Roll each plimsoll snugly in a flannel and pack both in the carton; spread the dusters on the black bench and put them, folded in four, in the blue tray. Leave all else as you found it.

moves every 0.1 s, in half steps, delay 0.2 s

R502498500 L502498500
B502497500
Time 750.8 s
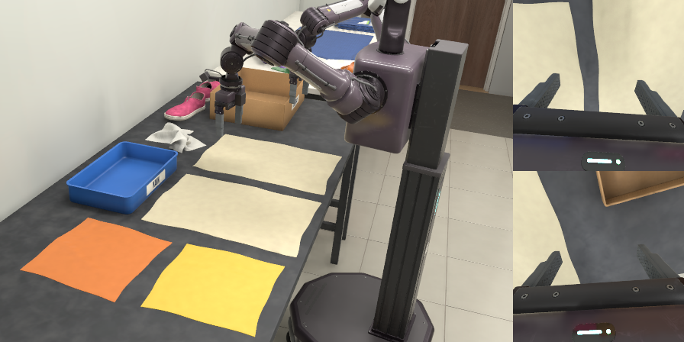C527 R554674744500600500544500590110e618590778 L494673659500600500544500590110e522586592

B506491501
B512481503
B518472505
B523463506
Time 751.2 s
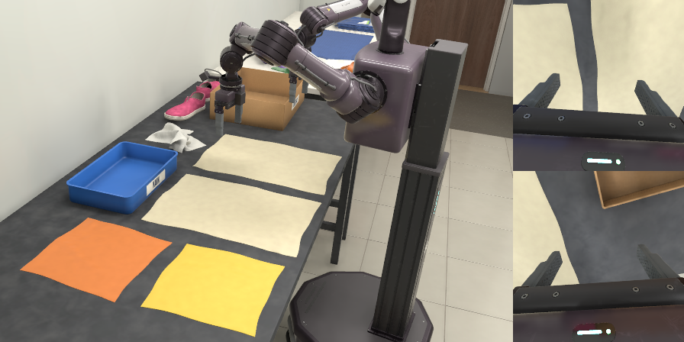C527 R553674746500600500544500590110e618590780 L494673661500600500544500590110e522586594

B527457506
B531452507
B534448508
B535446508
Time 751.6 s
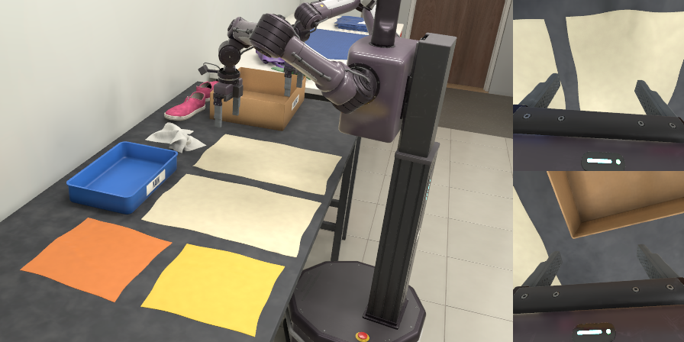C527 R549674765500600500542500591110e614590798 L491673680500600500542500591110e521586610

R502500500 B535445508
B534446508
B533449508
B530453507
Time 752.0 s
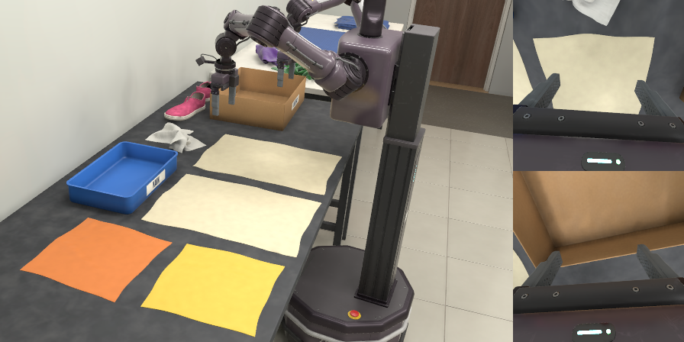C527 R543674792500600500540500592110e607590825 L487673705500600500540500592110e519586636

B526459506
B522466505
B517474504
B511482503
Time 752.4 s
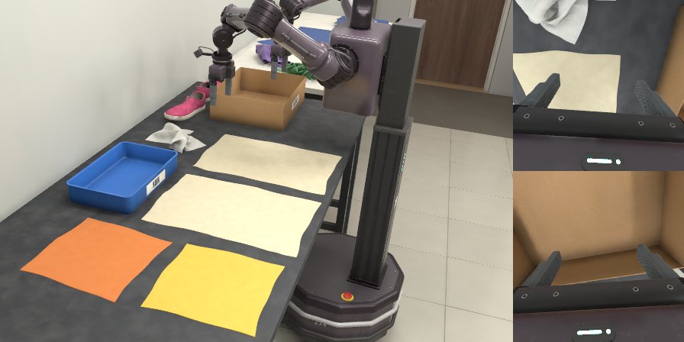C527 R537675814500600500538500592110e600590850 L483673726500600499538500592110e516586658

B505492501
hold
hold
L501500496
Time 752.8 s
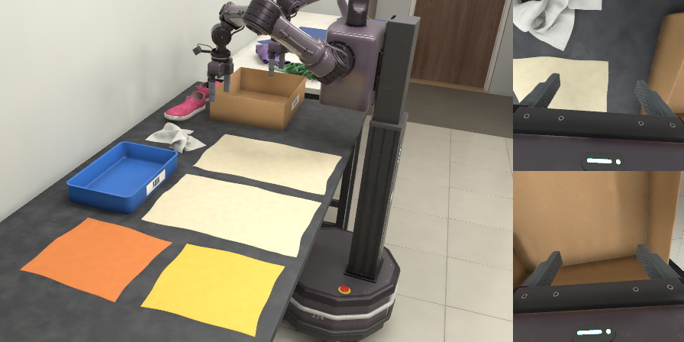C527 R536674821500600500538500593110e597590859 L482673733500600499537500593110e515586667

hold
hold
hold
hold
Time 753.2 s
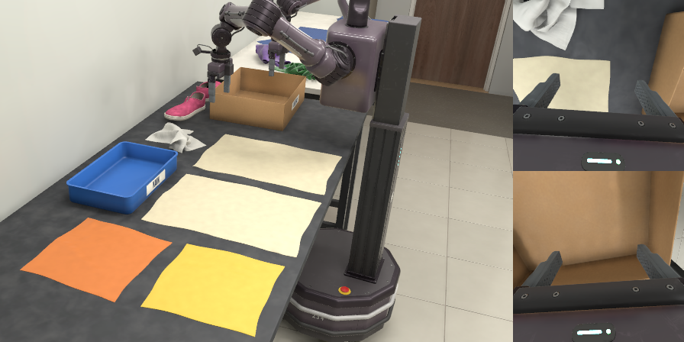C527 R535674820500600500537500593110e597590859 L482673732500600500537500593110e515586667

hold
hold
R494498501500492500500 L497498507500508500500
R487500505500484502500 L492500514500516502500
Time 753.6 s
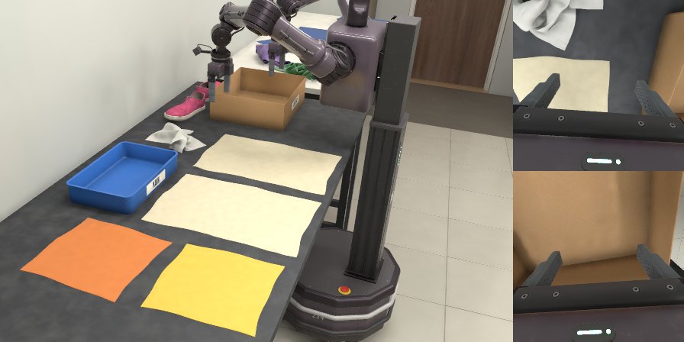C527 R536674820500600500538500593110e597590859 L482673732500600500537500593110e515586667

R479500506502476502500 L490500520500524502500
R475500507502472502500 L486500525498528502500
R471498508502470502500 L485500525498530502500
R469498508502470502500 L485500527500530502500
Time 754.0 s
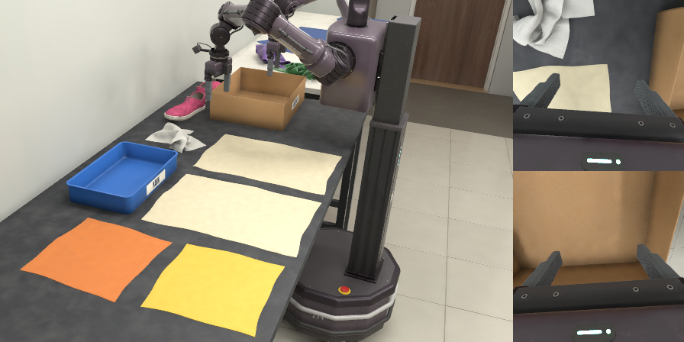C527 R532674822499600501524499597110e595589858 L480673736499600500550501587110e514586670

R469500508502470502500 L485498529501530504500
R469500508502470502500e479490484 L485500529501530504500
R467498508500470502500 L485500529498530502500e498492541
R463498507501470504500 L483500530498530502500e498492543
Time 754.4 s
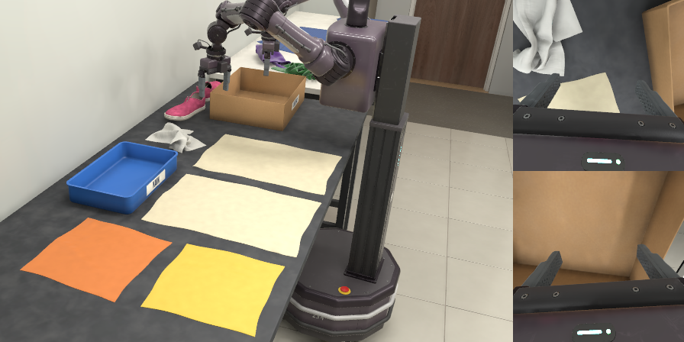C527 R524675824498600502501498600110e591588856 L476673742497600500569502573110e513585677

R463500509503470504500 L484500532501528504500e495496540
R461498510502470502500 L484502532500528502500e493502538
R461498508502470502500 L484500532500530502500e489510537
R461500508502470502500 L484502534501530504500e486516535
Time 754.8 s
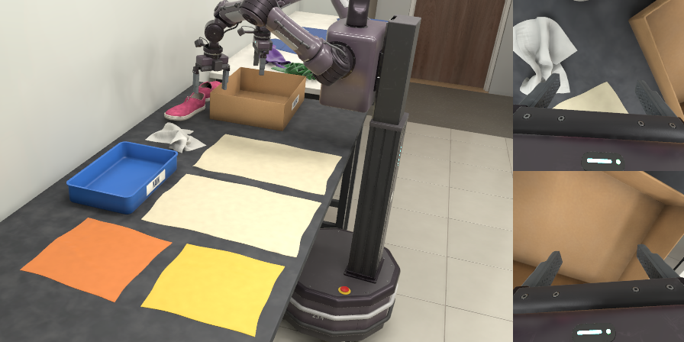C527 R516674826496600502478497597110e586586853 L472673749496600500583504556110e512583685

R459500508502470502500 L484502534499530504500e491512538
R459498510503470504500 L482502534498530502500
R459498510503470504500 L482502536500530502500
R457498508502470502500 L482500536501530504500
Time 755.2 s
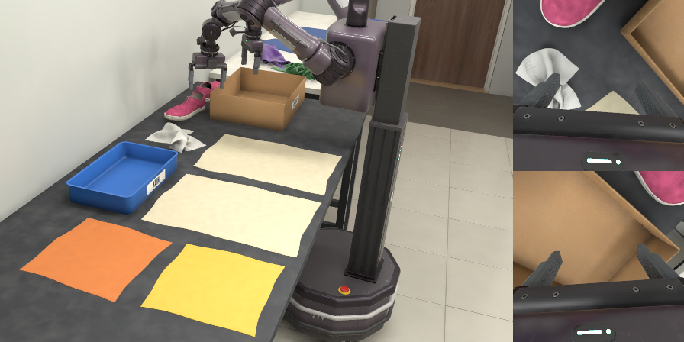C527 R506675828495600503456495590110e580585849 L468674757494600500594506535110e511585692

R457500508502470502500 L484502534501528504500e491518538
R455500509500470502500e465518486 L482504536500528502500e491522540
R453500509502470502500e462522485 L482504536498530502500e497518547
R451502511502470502500e457522478 L483502540498532502500e500518551
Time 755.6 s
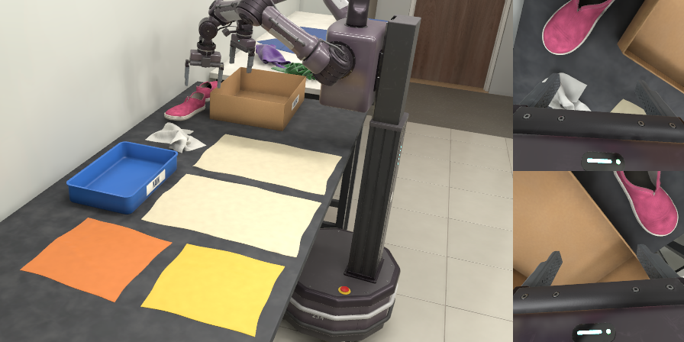C527 R498675830493600503439493579110e574586844 L464675764492600502599507515110e510587700

R447504512502470502500e452524471 L484504542498530502500e498526555
R443506511502472500500e448526461 L482508544498530502500e502530563
R439510512504472499500e442530452 L480512547498530500500e505536568
R439514512504470501500e440540451 L480514545498530500500e508542572
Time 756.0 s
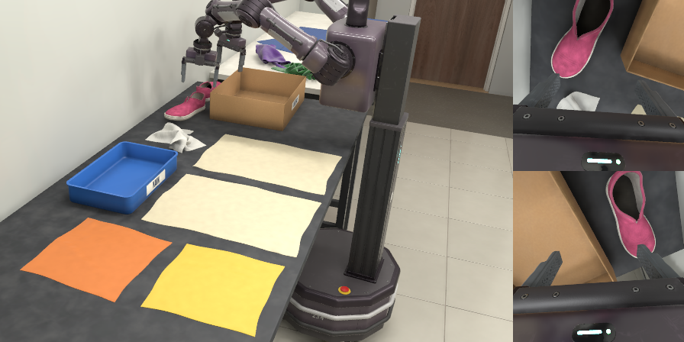C527 R485676833492600502420492560110e566590840 L460676775492600502599508489110e510590710

R443520511502470502500e444548452 L482518542498530502500e509542569
R451524509502472500500e443558446 L483520540498528502500e513548569
R460534506502476498500 L484530534498524500500e514562571
R470544502502480498500 L486542525498520498500
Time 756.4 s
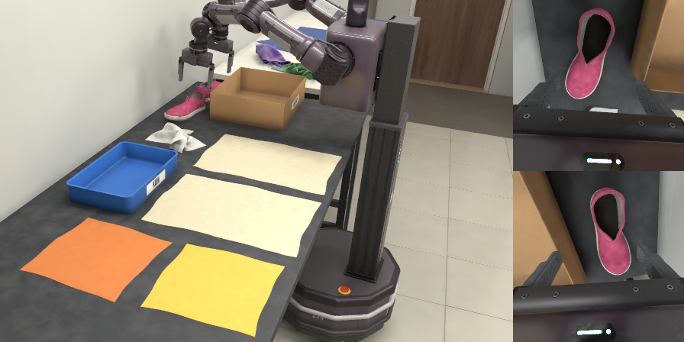C527 R471680836492600502409492541110e555597830 L455680785492600502594508466110e511598724

R480544500502488498500 L491546516499514496500
R492538500500494498500 L496540509499506496500
R500522498500498498500 L500522500
hold
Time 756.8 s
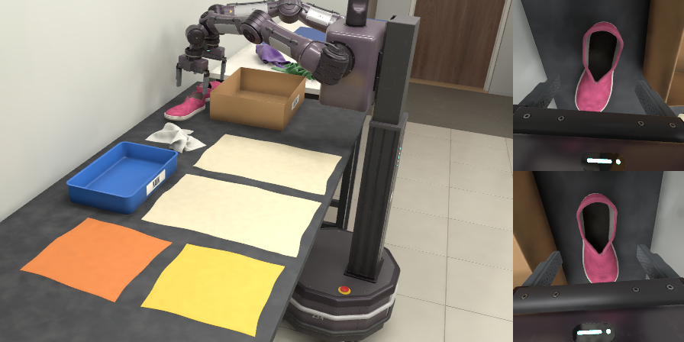C527 R464689837495600502404494529110e546609820 L451689790495600502589505454110e514610736

hold
hold
hold
hold
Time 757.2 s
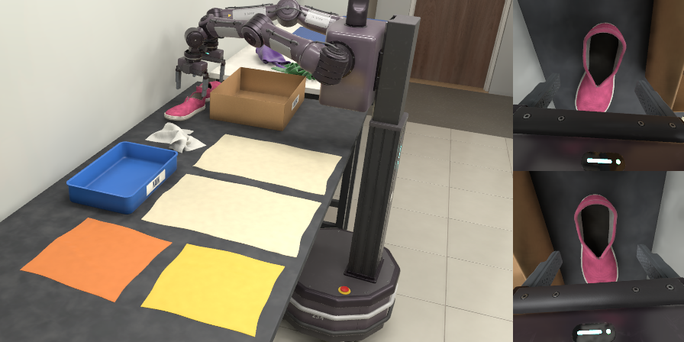C527 R464691837495600502404495528110e544612818 L451691791495600501589505454110e515613738

R510500498 L507500495500502500500
R512498498 L509500492
R512496498 L509498492
hold
hold
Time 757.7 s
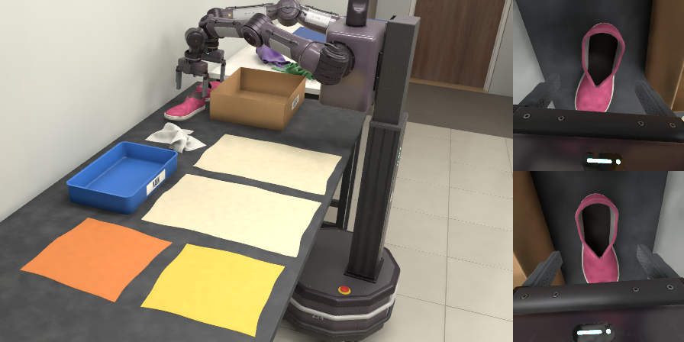C527 R464691837495600501404495529110e545612819 L451691791495600501588505453110e514612738

hold
R504512499500500500497 L503510495500500500497
R504524499500500500493 L503522493500500500493
R504532499 L503534493
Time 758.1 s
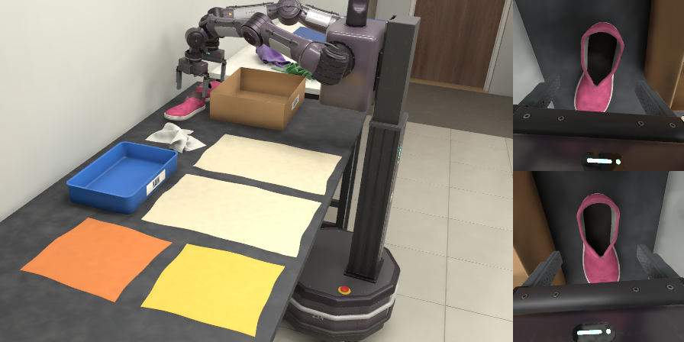C527 R465691837495600501404495529110e545611820 L452691790495600501588505453110e514612737

R504538499500500500488 L503538493500500500488
R504542499 L503540493
R506542499500500502496 L505542493500502502496
R506540501 L503540493
